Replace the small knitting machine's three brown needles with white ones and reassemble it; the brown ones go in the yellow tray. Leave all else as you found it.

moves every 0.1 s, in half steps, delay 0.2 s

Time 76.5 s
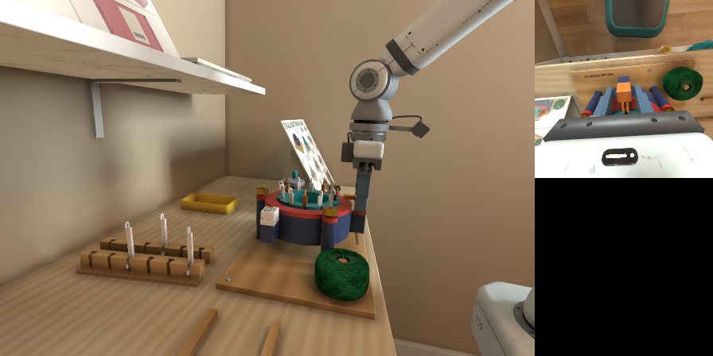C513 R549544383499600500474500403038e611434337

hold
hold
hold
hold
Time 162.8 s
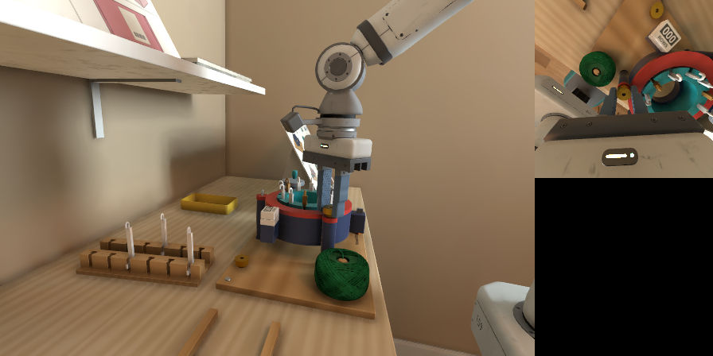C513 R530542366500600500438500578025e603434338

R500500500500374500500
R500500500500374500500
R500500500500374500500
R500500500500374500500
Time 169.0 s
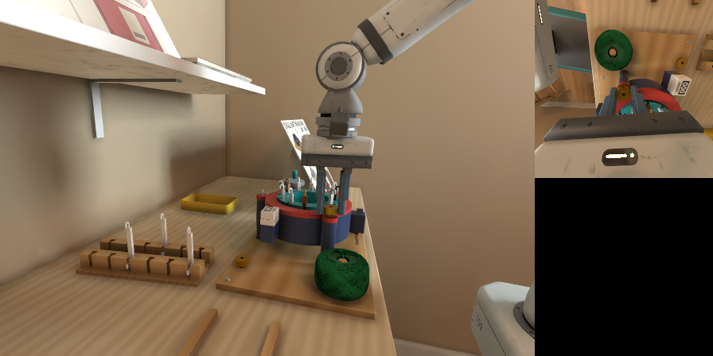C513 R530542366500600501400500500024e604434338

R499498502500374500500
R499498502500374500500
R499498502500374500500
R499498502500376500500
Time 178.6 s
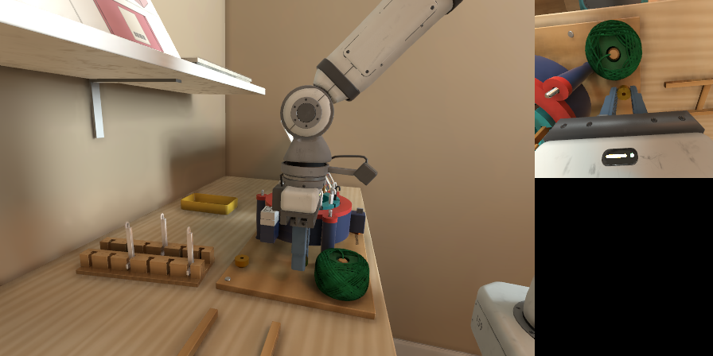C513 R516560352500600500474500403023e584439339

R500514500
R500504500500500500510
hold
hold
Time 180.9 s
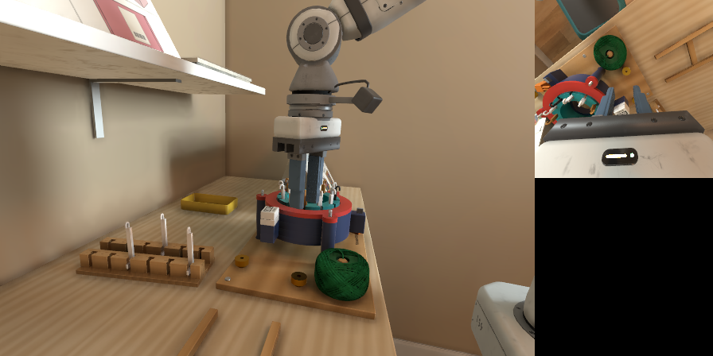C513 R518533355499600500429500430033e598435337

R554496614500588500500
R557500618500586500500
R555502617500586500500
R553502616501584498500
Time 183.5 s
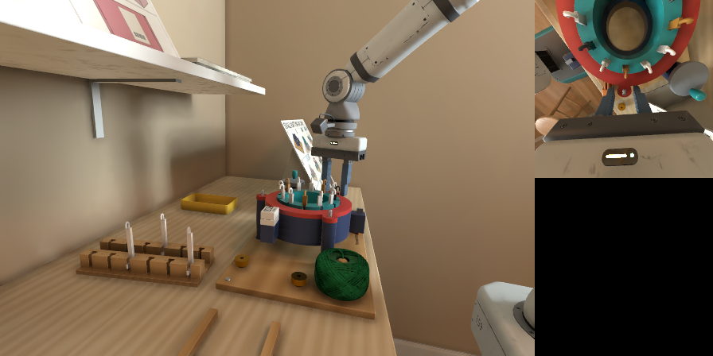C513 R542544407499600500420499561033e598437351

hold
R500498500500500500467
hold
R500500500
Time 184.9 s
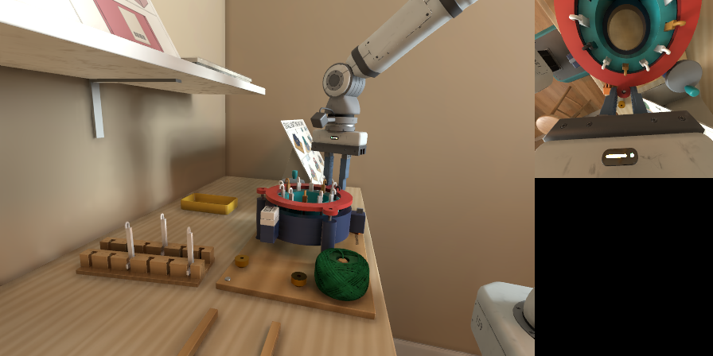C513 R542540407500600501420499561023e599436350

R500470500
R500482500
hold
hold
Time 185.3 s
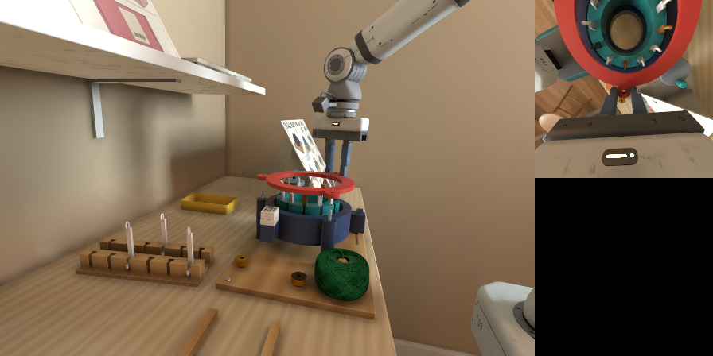C513 R542533407500600501420499561023e601436348

hold
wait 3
R498486499
R496476494
R489476475
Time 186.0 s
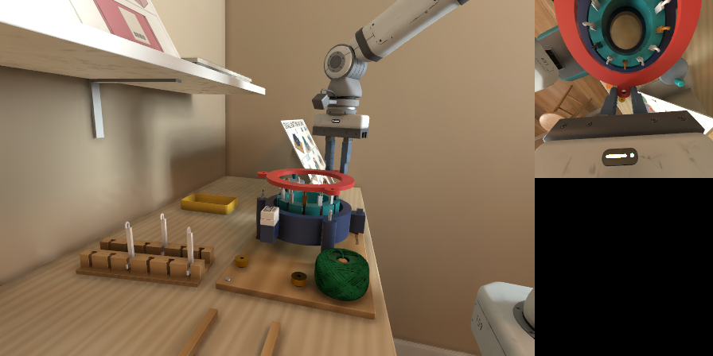C513 R542532407500600500420499561023e601436347

R478484451
R465492423
R455496401
R450500387
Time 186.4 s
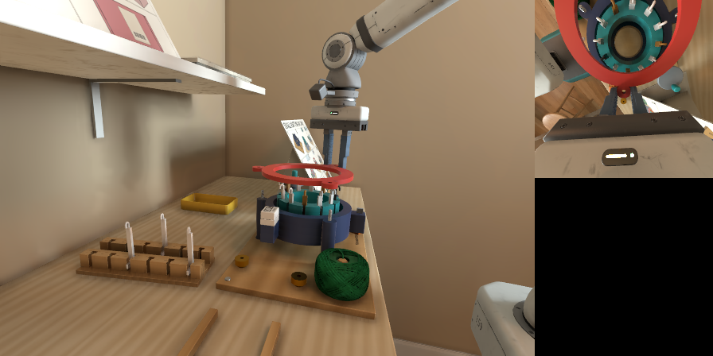C513 R539528400500600501420499561023e603435344

R448500382
R446500381
R446498381
R446498381
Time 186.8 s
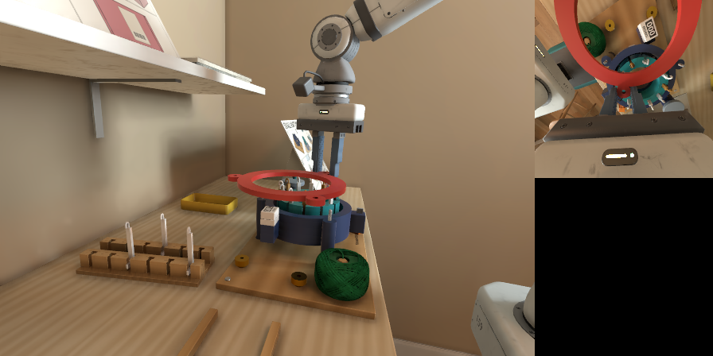C513 R529528377500600501420499561023e605434339

R446498381
R446500381
R447504384
R453516395
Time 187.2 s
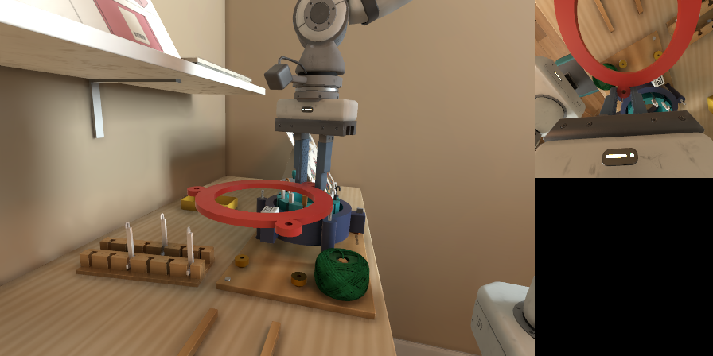C513 R519528356500600501420499561023e603434336

R461534412
R474568442
R485598469
R493618490
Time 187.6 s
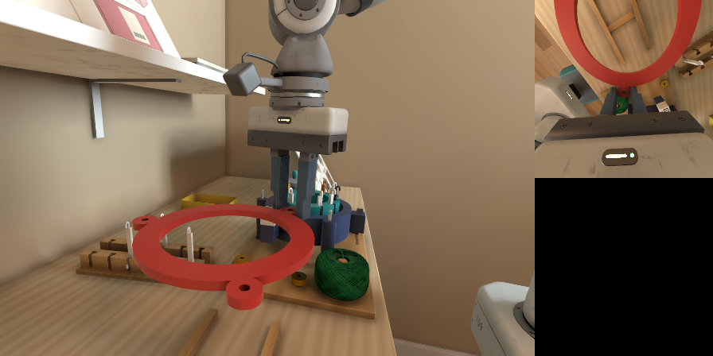C513 R509533332500600501420499561023e595436333

R499620497
R500606500
R502584501
R502554501500498500500
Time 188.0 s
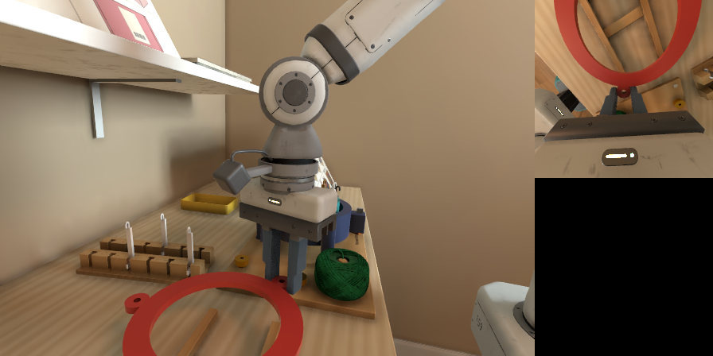C513 R508557330500600500420500561023e582439332

R500532500
R500514500
R500504500500500500510
hold
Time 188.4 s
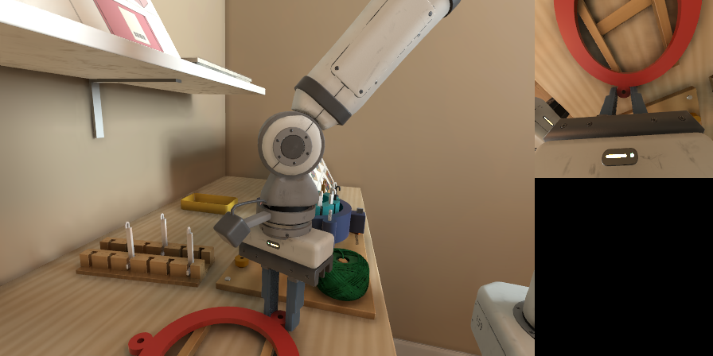C513 R508567330500600500420500560023e573443332

R500502500500500500500
hold
hold
R500498500
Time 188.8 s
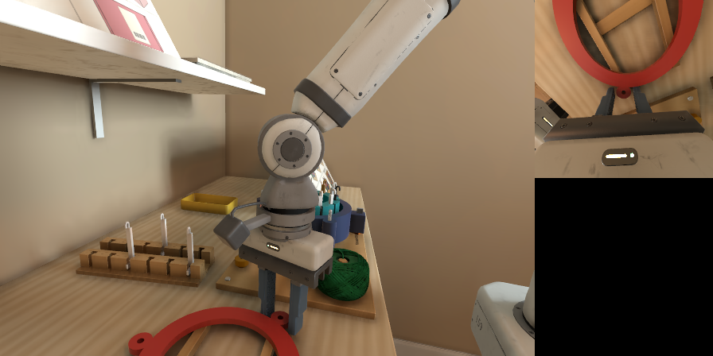C513 R508568330500600500420500560033e573443332

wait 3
R500486500
R500468500
R500438500
R501414503
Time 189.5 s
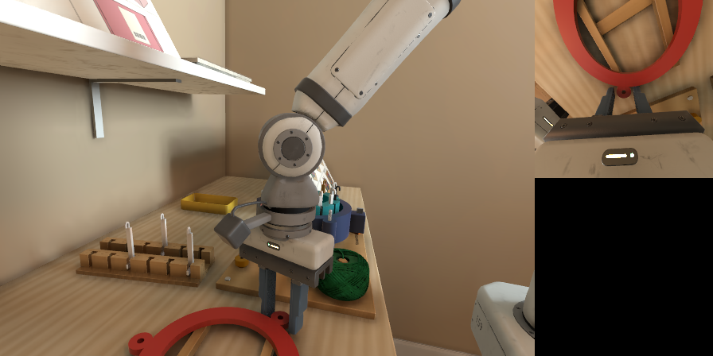C513 R508567330500600500420500560033e574443332

R505394513
R512386527500502500500
R519392550500504500500
R527408571500504500484
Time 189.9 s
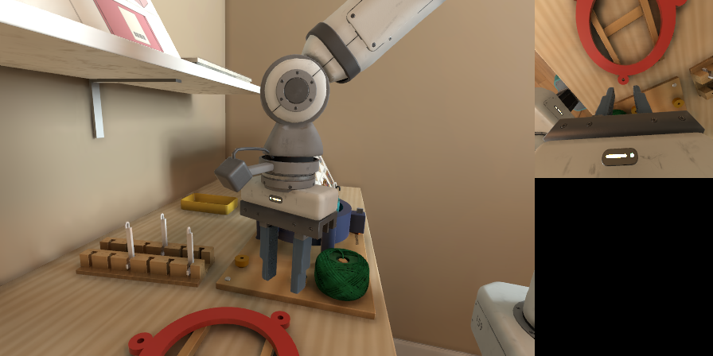C513 R509550331499600500420499560033e584439332

R533432592500506500500
R540456606498506499500
R543478614498506499500
R543492618501506498500
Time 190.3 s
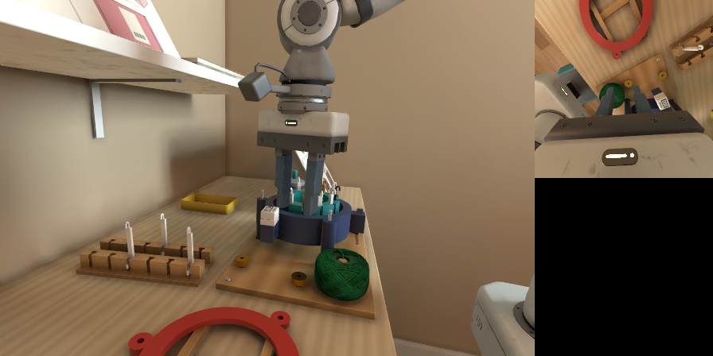C513 R514531345499600500422499562033e598435335

R543498618503508499500
R545502619502508501500
R545502619500506500500
R544502616500506500500
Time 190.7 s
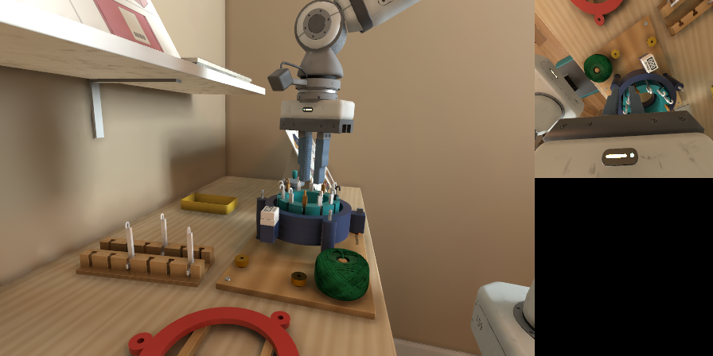C513 R522528368499600499425500566017e602435338

R537504602503506499500
R531506582503504499500
R518514552
R510522526500502500500
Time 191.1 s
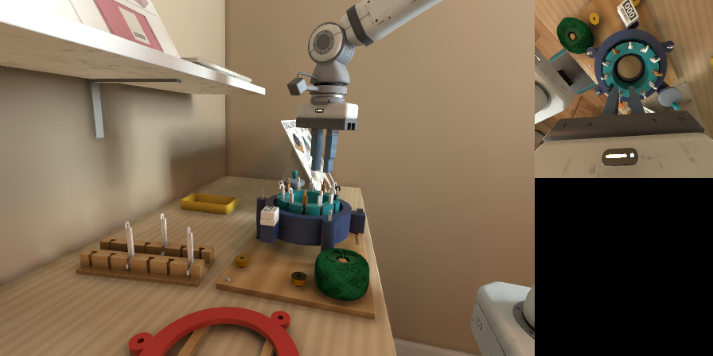C513 R531528392499600499428500570017e602435343

R503518508
hold
hold
hold
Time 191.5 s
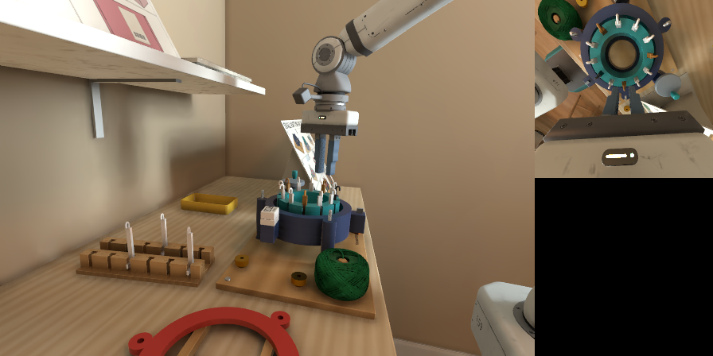C513 R534531399499600499429500571017e600436346

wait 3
R502508501
R502518501
R502532501
R500538500
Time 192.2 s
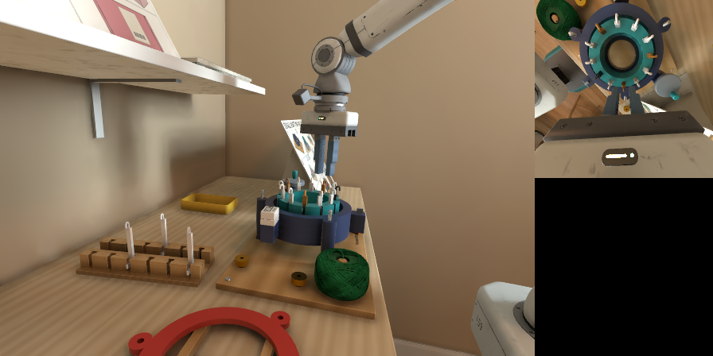C513 R534532399499600499429500571017e600436346

R501534498
R501524498
R500512500
R500504500
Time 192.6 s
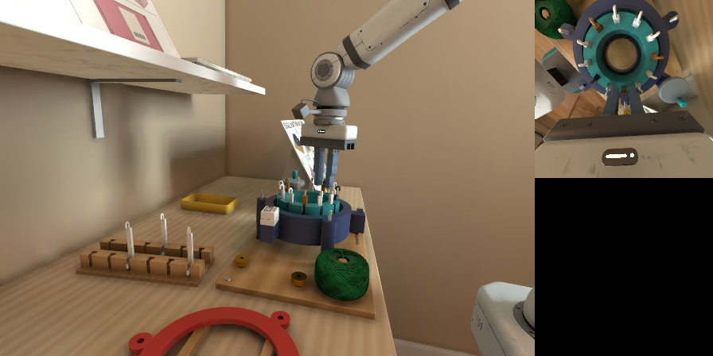C513 R534538399499600499429500571017e597436348

hold
R500500500500500500497
hold
R500500500500500500497
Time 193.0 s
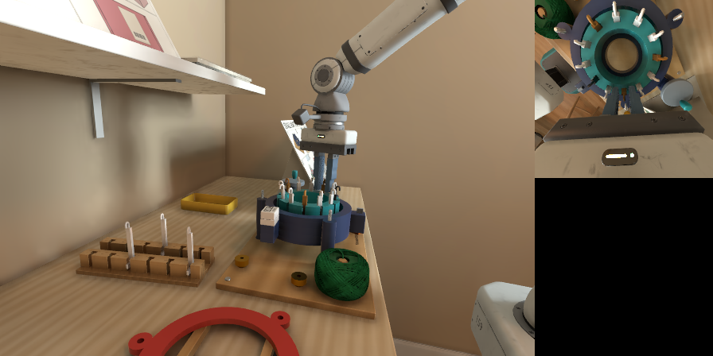C513 R534540399499600499429500571017e597437349

hold
R500498500502500501497
hold
R500500500500500500497
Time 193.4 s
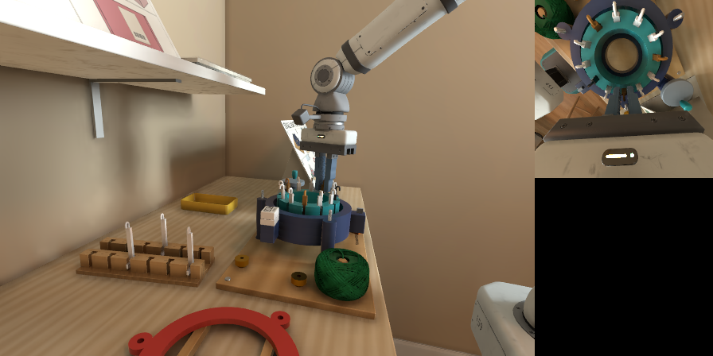C513 R534540399499600499429500571012e597437349

hold
hold
hold
R500484500
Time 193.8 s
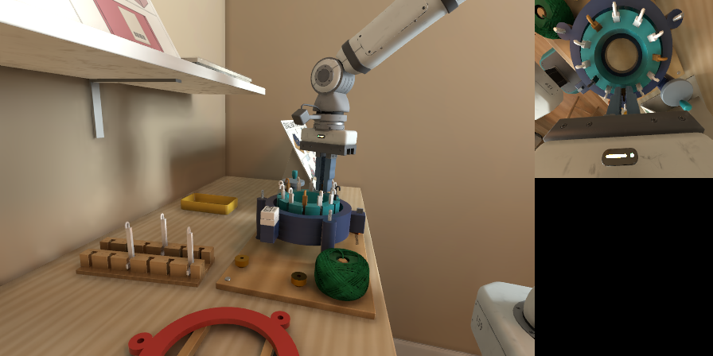C513 R534540399499600499429500571008e597437349

R500464500
R500430500
R499404502501498498500
R495394506502494495500
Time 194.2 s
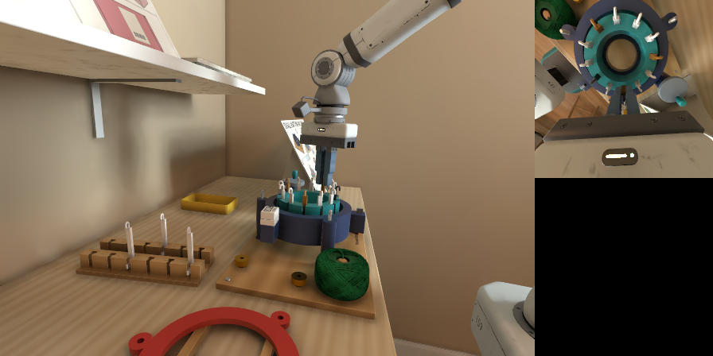C513 R534535399499600499429500571008e598436347

R486402511507486490500
R470426524515472482500
R454452539523456473500
R435478556531436466500
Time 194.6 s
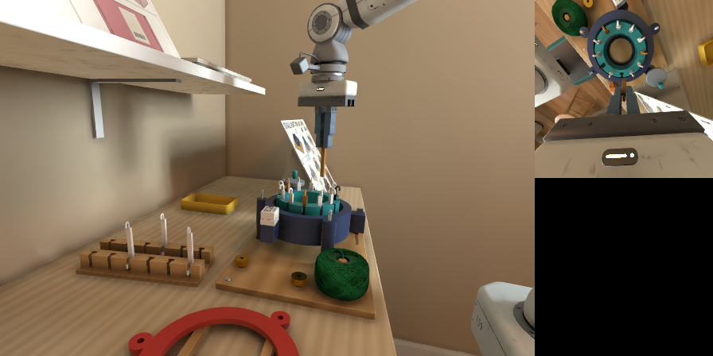C513 R532515401503600503424500565008e602435344

R419496569539422463500
R409520575541412468500
R403542579540408474500
R400556580540406481500
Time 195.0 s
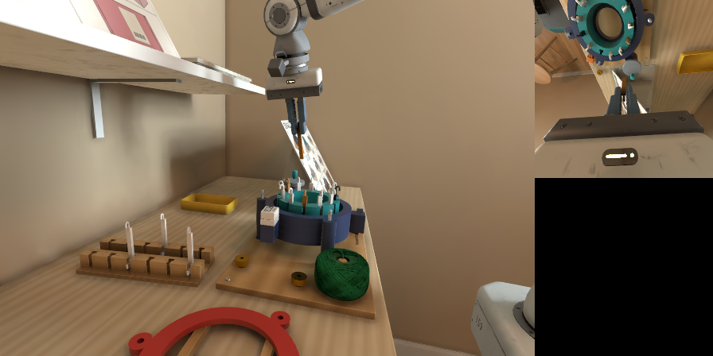C513 R518510412518593532404510525008e588439349

R393560577539406487500
R390564569533408491500
R390568560526412492500
R391576552516416490500
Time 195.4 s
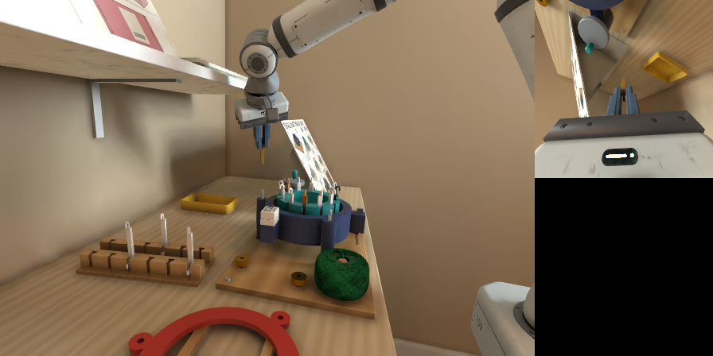C513 R496521428498578562409524466008e576444352

R394578544511420485500
R403572540509426484500
R415564532511436485500
R437550524509450489500
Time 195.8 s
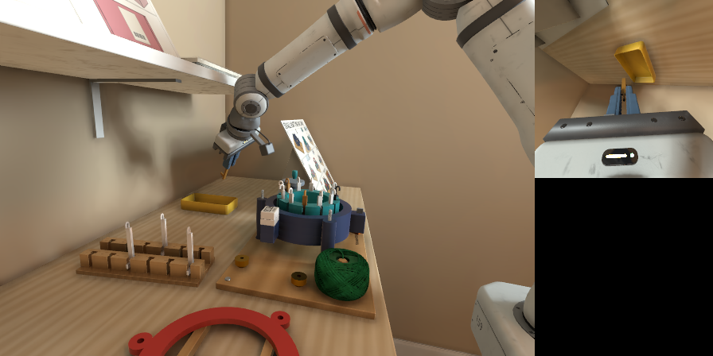C513 R474536439469573561445538426008e566451361

R453538516508464493500
R474522510503478497500
R487514505503490499500
hold
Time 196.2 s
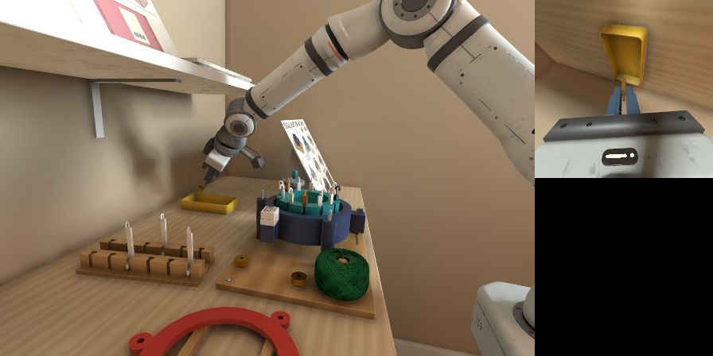C513 R461545443456572553474546415008e558460368

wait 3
R500500500
hold
hold
R502512501
R502524501500498500500
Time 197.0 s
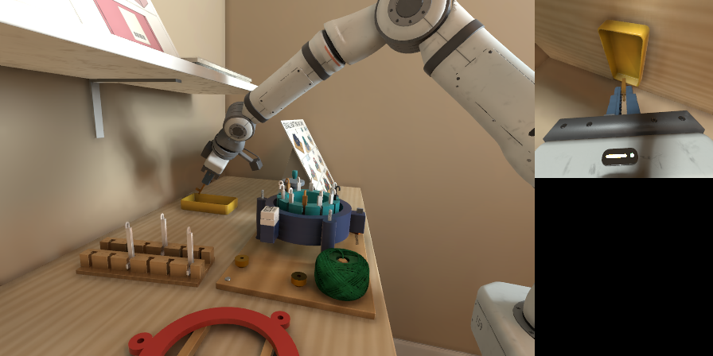C513 R460547443455572553476547415008e556462369

R503536503
R503540503
R503534503501500498500
R507524503501502494500
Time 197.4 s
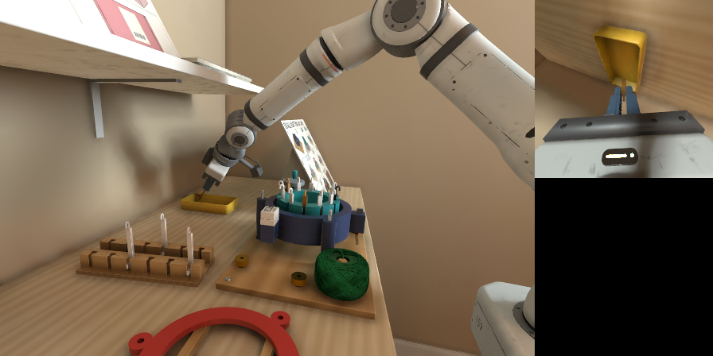C513 R461552444454572552477547415008e555463371

R516516503498508486500
R526518501493514477500
R531526503490518469500
R531532505490520465500
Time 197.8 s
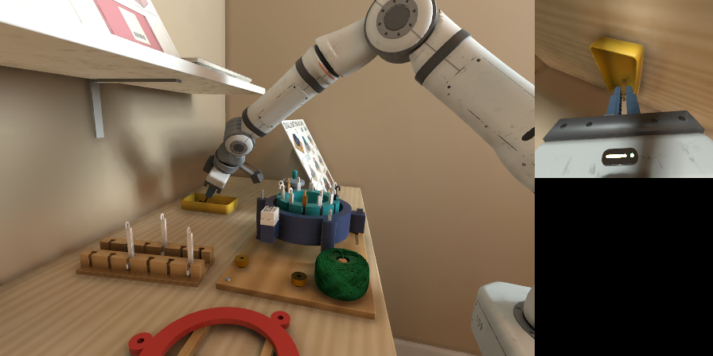C513 R463557444461575553477548415008e553466372

R524528504492516470500
R514522502494510480507
hold
R503512499
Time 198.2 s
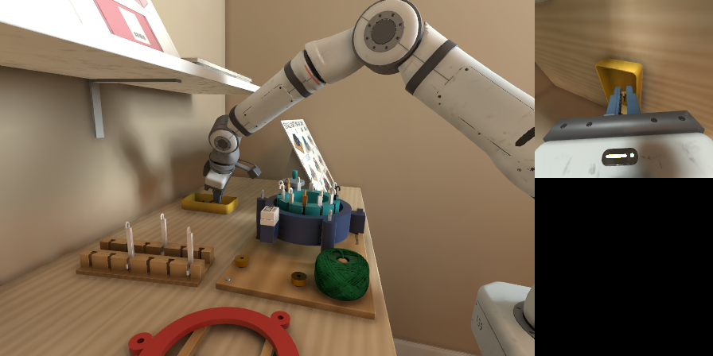C513 R468561445483583553476548416008e549470372

R500504500
R502498501498500499500
hold
hold
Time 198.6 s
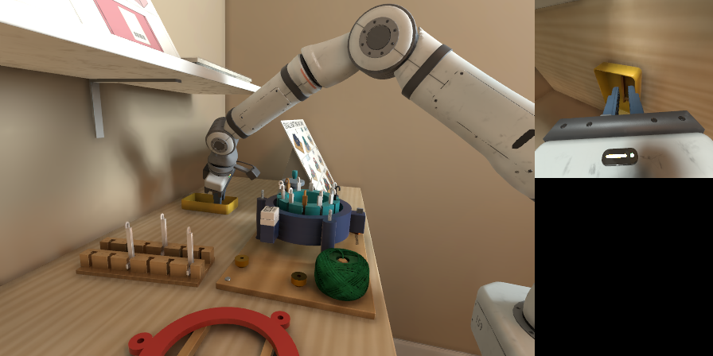C513 R469562445486584552477548415016e548472373

hold
R500486500
R501472498
R513454491501498503500
R527446479500498504500
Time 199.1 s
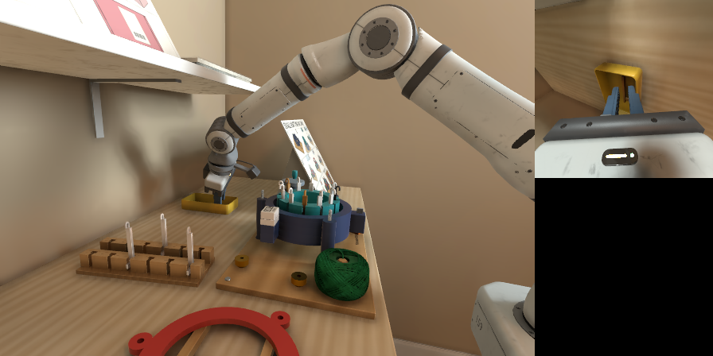C513 R469562446487585551477547415016e548472373

R551434466499496508500
R565430453497494512500
R577428445496496509500
R579428441492500503500
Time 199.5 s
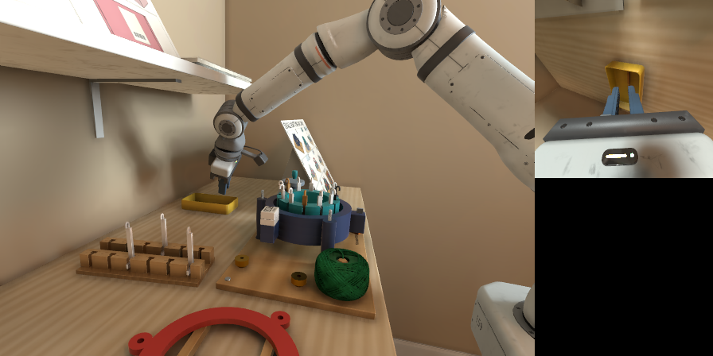C513 R474551442483584551477547415016e556462369

R580430440486506492500
R582430436478514481500
R581432431469524471500
R579438428462532467500
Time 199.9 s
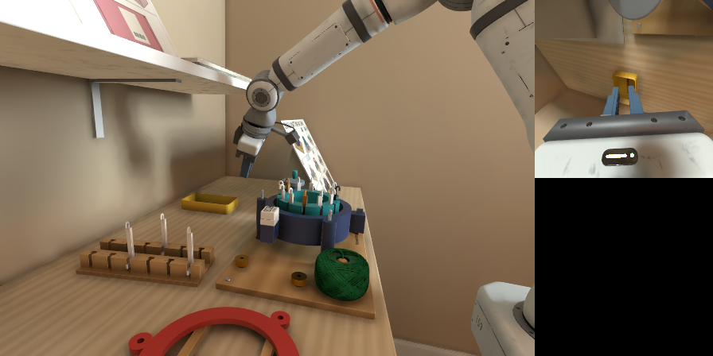C513 R491536430480586546476542412016e573447359

R569458424458540477500
R558482421457546487500
R541508424464550501500
R527528431471548511500
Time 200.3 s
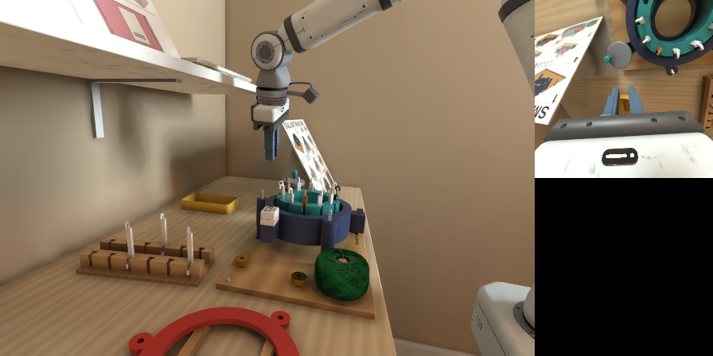C513 R507525415505597525464525410016e580443355

R518530446480540515500
R510524463486530511500
R505516478492518507500
R502510490497508503500
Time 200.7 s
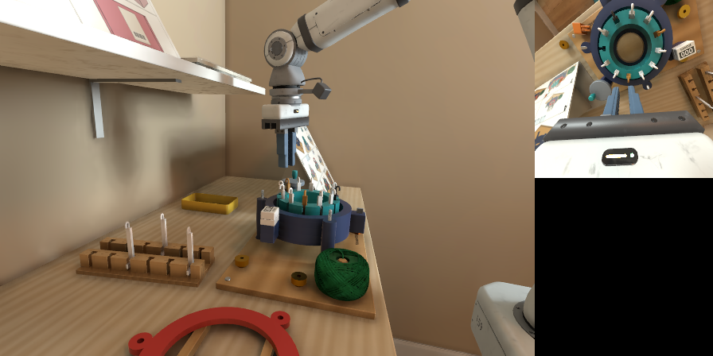C513 R514528402504600503436505423016e585440353

R502504496
hold
hold
hold
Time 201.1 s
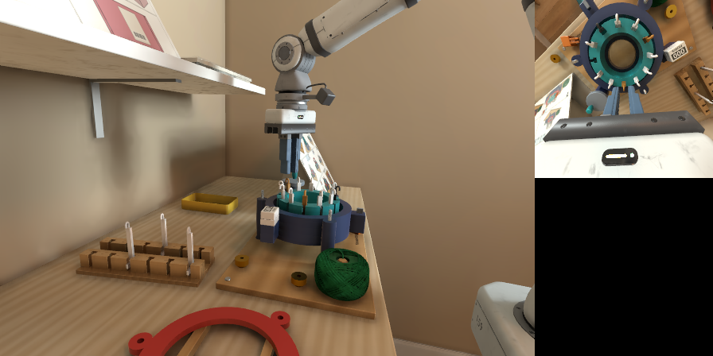C513 R514531399500600499430500429016e586440352

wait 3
R500508500
R499518502
R499532502
R502538501
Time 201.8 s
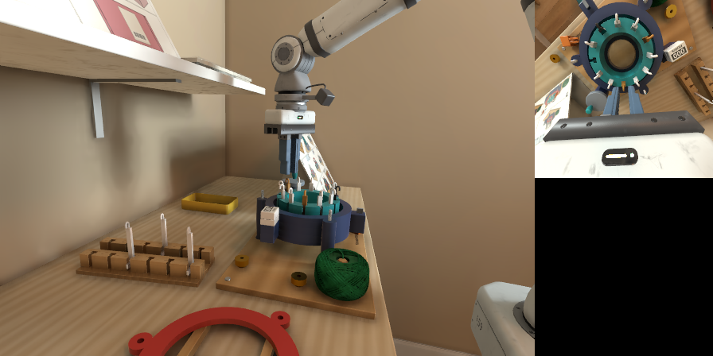C513 R514531399501600499430500429016e586440352

R502534501
R500524500
R500512500
hold
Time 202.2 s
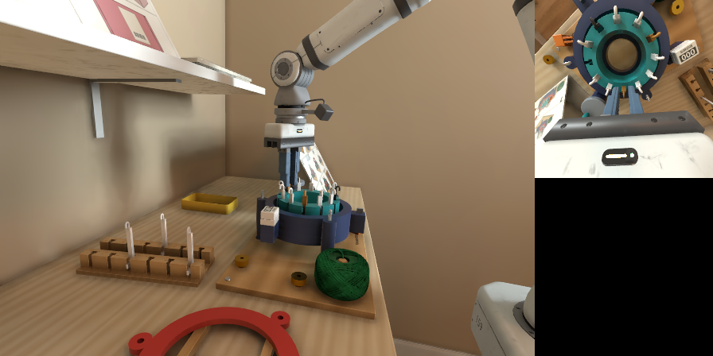C513 R514538399501600499430500429016e584441354

hold
R500500500500500500497
hold
hold
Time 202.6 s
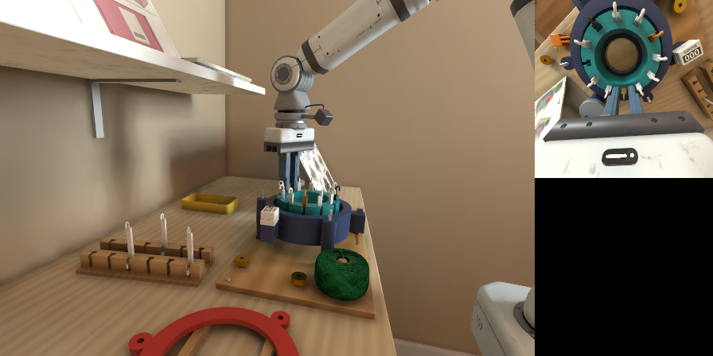C513 R514540399501600499430500429016e584441354

R500498500500500500497
hold
R500500500500500500497
hold
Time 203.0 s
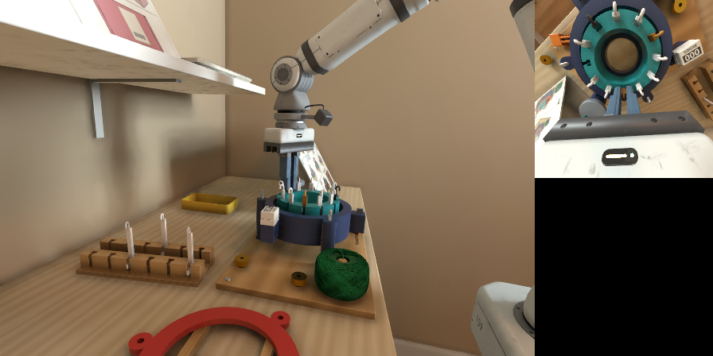C513 R514540399501600499430500429009e583441354

hold
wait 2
R500486500
R500468500
R500438500
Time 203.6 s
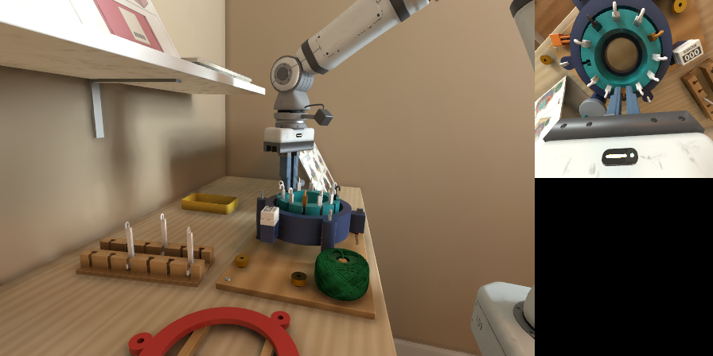C513 R514540399501600499430500429008e583441354

R499414502
R496404505504496502500
R492412512508492501500
R479436528519486502500
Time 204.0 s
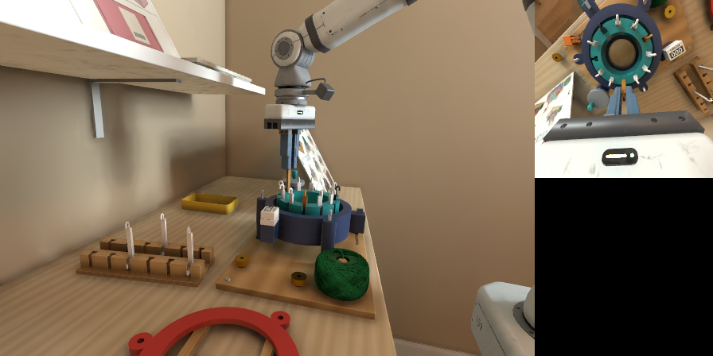C513 R514526399500600500430500429008e587440352

R466462546533478504500
R446486566547468508500
R432500579555462514500
R418526584553458519500
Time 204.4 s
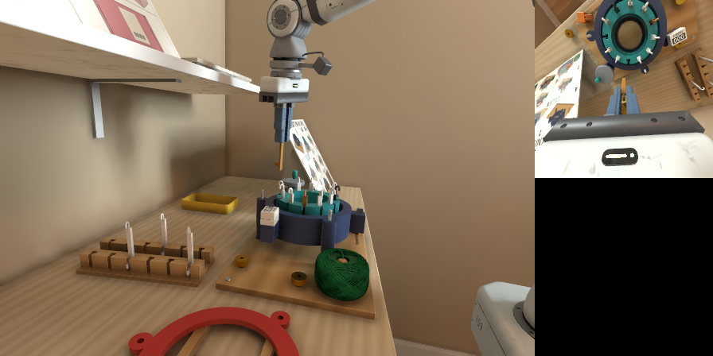C513 R509514406497599517439511422008e589439350

R413550581545458522500
R412564574536462523500
R411570570529468519500
R414570569522474514500
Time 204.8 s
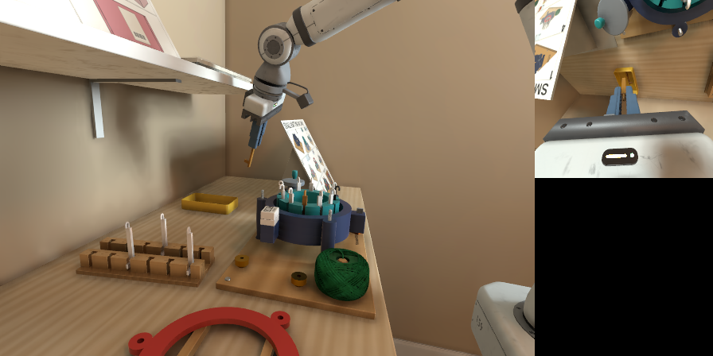C513 R492520423475586545460533415008e583441352

R417572568517480510500
R419570567515482507500
R426568563514486504500
R439556553510490502500
